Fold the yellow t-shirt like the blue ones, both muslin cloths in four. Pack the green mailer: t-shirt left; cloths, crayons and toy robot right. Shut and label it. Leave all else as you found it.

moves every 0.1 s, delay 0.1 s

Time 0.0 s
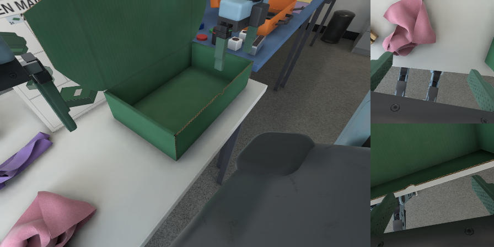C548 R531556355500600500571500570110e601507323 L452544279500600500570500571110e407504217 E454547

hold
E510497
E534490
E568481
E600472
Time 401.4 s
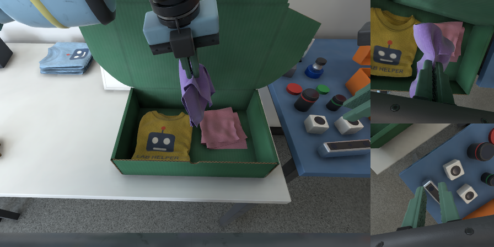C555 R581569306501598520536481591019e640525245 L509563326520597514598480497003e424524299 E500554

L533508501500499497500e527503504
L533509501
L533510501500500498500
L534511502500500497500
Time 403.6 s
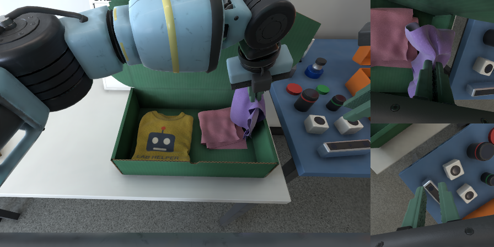C555 R582569306500598520536481591019e640526244 L545582327529595513596471499003e454536299 E500554

R507500498 L503480498499501497500
R509500498 L503478498499501496500
R510500498 L508477498500500493500
R511500498 L513478499500500491500e500493500
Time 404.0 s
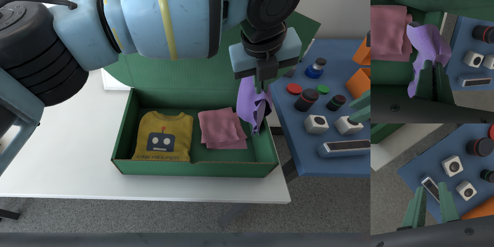C555 R585569305500598520536481591019e641527242 L546574326534593512594466499003e453533299 E500554

R512500498 L519482499500500490500
R512500498 L523487499500500490500
R512500497 L527495499500500490500
R511500498 L528501499500500490500
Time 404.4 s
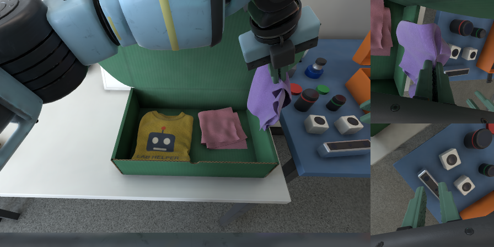C555 R590569304500598520536481591019e643530237 L555565326548587512588452499003e456533298 E500554

R509500499 L525507499500500491500
R506500499 L520510499500500492500
L513516500500500494500
L507521500500500496500e498514500
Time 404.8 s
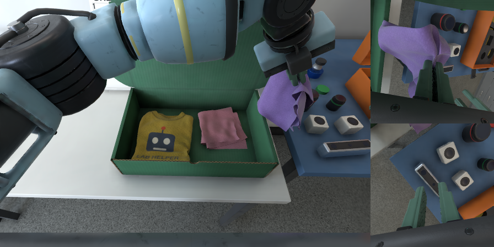C555 R594569303500598520536481591019e643531235 L564568325558581511582442499003e459537298 E500554

L504525500500500497500e498512501
L501526500e495514500
L496526500500500499500
L491523501
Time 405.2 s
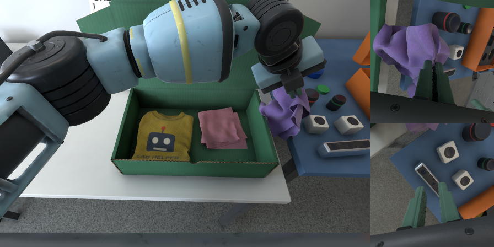C555 R594569303500598520536481591019e643531235 L566578325561578511579439499003e458543298 E500554

L486521501
L483517502500500501500
L481514501500500502500
L478511501500500502500
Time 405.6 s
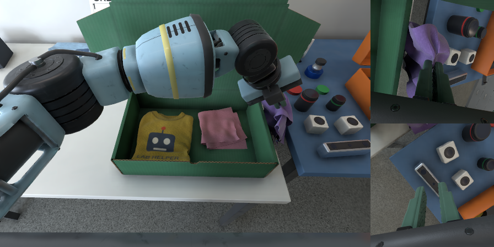C555 R594569303500598520536481591019e643531235 L561588326561578511579439499003e453549299 E500554

L475508501500500503500
L476506501500500503500e481497503
L479505501500500503500
L482504500
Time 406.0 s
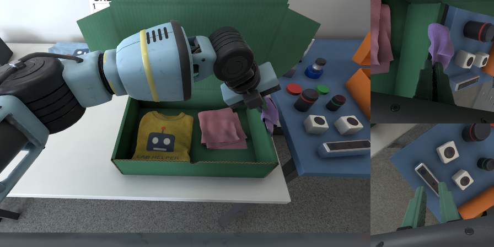C555 R594569303500598520536481591019e643531235 L550591326558581512581442499003e442550300 E500554

L485502500500500502500
L489501500
L494500500
hold
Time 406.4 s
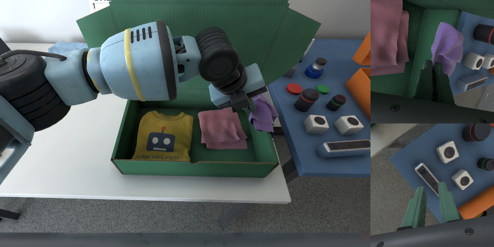C555 R594569303500598520536481591019e643531235 L544592326556582512583444499003e438550300 E500554

hold
hold
hold
hold
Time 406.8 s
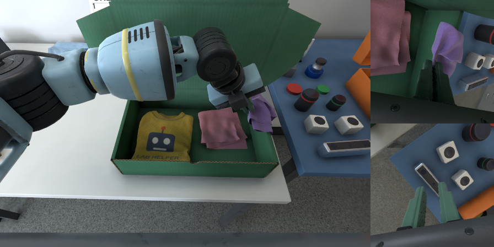C555 R594569303500598520536481591019e643531235 L544592326556582512583444499003e438550300 E500554

hold
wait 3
L497502500
L494503500499500501500
L490504501
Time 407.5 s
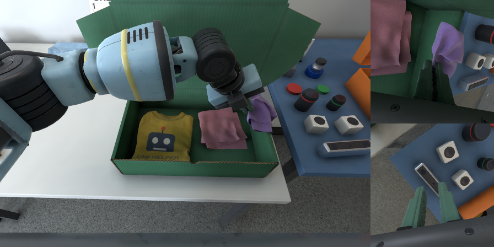C555 R594569303500598520536481591019e643531235 L543593326556582512583444499003e437550300 E500554

L488505501499501501500
L486508500
L485509500499501501500
L485511500
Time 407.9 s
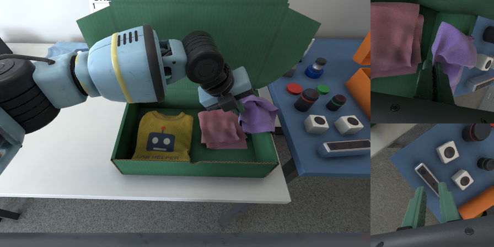C555 R594569303500598520536481591019e643531235 L538595327555583510584445499003e433551300 E500554

L485512501499500502500
L486513501499501502500
L486513500499501502500e490503498
L486514500498501502500e491502498
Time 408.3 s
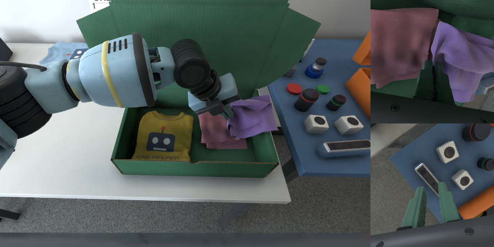C555 R594569303500598520536481591019e643531235 L531601327553584508585447499003e429554299 E500554

L486513501498501502500
L487513501498501502500
L487513500498501503500
L488512500498501503500
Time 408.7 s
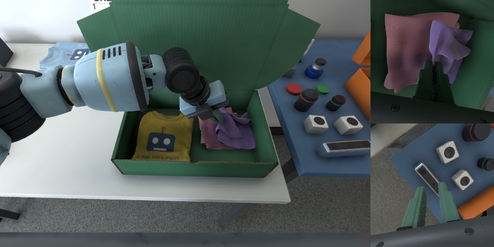C555 R594569303500598520536481591019e643531235 L525607327550586505586450499003e425556299 E500554

L490511500499501502500
L493508500499501502500
L495506500
L497503500500500501500
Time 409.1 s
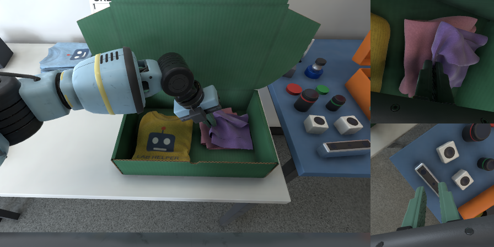C555 R594569303500598520536481591019e643531235 L521611328547588503588453499003e423558298 E500554

hold
hold
hold
L499500500
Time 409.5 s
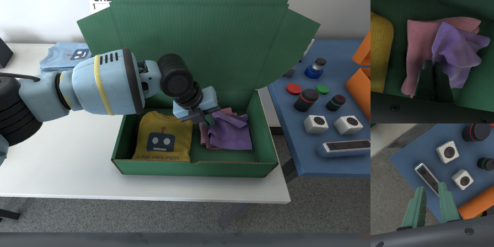C555 R594569303500598520536481591019e643531235 L521611328547588503588453499003e423558298 E500554

L497501500
L496502500500500501500
L495503500
L496502500
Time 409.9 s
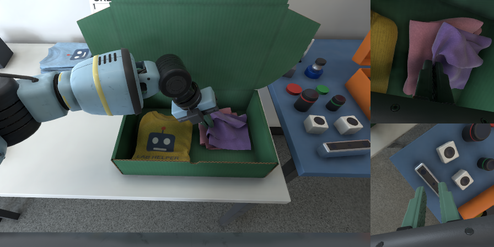C555 R594569303500598520536481591019e643531235 L519612328546589503589454499003e422558298 E500554

L497502500500500501500
hold
hold
hold
L499500500500500500505
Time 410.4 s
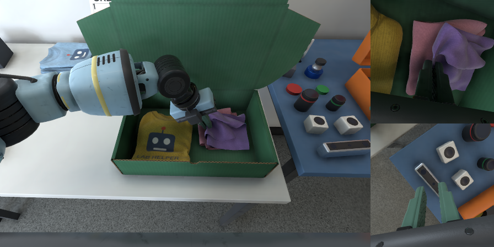C555 R594569303500598520536481591019e643531235 L518613328545589503589455499003e421558298 E500554

hold
L499499500500500500507
L499499500
L499499500500499500503
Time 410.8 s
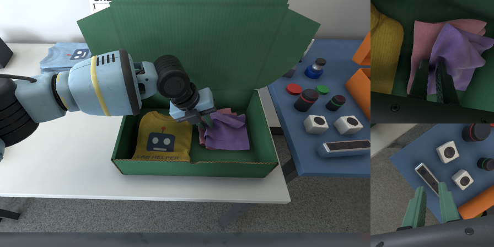C555 R594569303500598520536481591019e643531235 L518613328545589503589455499013e421558298 E500554

L499500500
L499500500
hold
hold
